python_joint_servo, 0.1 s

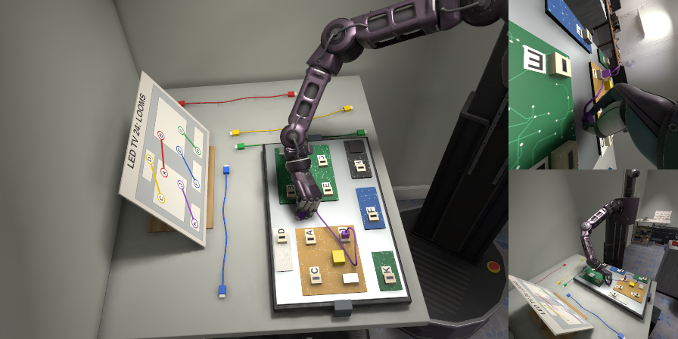R joints 26 64 -63 68 -31 33 41, 445 -368 54, 46 -5 -89, 26 96 8, 5, tips 12 28 105, 13 52 106, 6 38 52, -9 36 47, -18 35 43. Torso joints 826. Base. Camera 1019 -71 1040, -50 -38 -78, -55 83 -6
arm.servo_j([0.449, 1.121, -1.095, 1.183, -0.535, 0.583, 0.721])
arm.gripper.move(0.005)
arm.move_thumb(0.012, 0.028, 0.105)
arm.move_index(0.013, 0.052, 0.106)
arm.move_middle(0.006, 0.038, 0.052)
arm.move_ring(-0.009, 0.036, 0.047)
arm.move_little(-0.018, 0.035, 0.043)
torso.move(0.826)
base.move(0.000, 0.000, 0.000)

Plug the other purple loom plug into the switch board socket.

arm.servo_j([0.450, 1.120, -1.096, 1.181, -0.536, 0.582, 0.721])
arm.gripper.move(0.000)
arm.move_thumb(0.013, 0.028, 0.105)
arm.move_index(0.013, 0.051, 0.106)
arm.move_middle(0.006, 0.038, 0.053)
arm.move_ring(-0.009, 0.035, 0.047)
arm.move_little(-0.018, 0.034, 0.044)
